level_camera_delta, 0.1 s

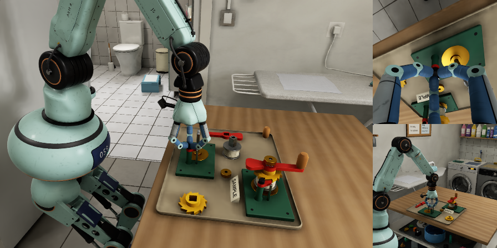R 16 405 607, 1 100 -1, 87 0 50, 10, tips 0 -12 133, 10 8 133, -12 5 133. Base. Camera 479, 1 48 88, 100 -2 0

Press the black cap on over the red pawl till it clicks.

R500500500500500500510t500495500i504503500m496503500 B500500500
